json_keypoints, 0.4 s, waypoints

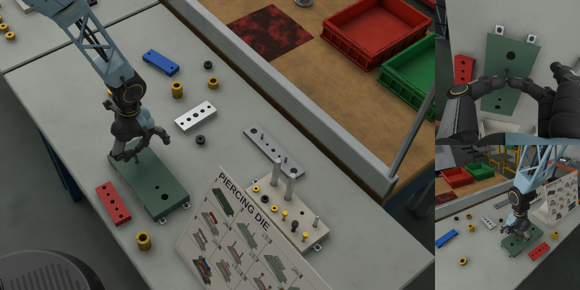R 547 49 930, -4 -2 -100, 93 37 -5, 2, tips 0 -15 158, 30 94 176, 0 10 160, -30 94 176. Base. Camera 389 -820 2118, 26 54 -80, 90 -43 0
{"arm": {"points": [552.3, 51.6, 1049.7, 537.0, 45.1, 930.3, 557.8, 53.5, 929.3], "thumb": [0.0, -15.5, 157.8], "index": [30.3, 94.3, 175.8], "middle": [0.0, 10.3, 159.8], "ring": [-30.3, 94.3, 175.8]}, "base": [0.0, 0.0, 0.000]}

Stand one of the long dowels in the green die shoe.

{"arm": {"points": [552.7, 51.6, 1056.6, 534.8, 44.2, 937.4, 560.7, 54.5, 936.1], "thumb": [0.0, -18.8, 157.5], "index": [30.3, 100.0, 173.3], "middle": [0.0, 14.1, 159.9], "ring": [-30.3, 100.0, 173.3]}}
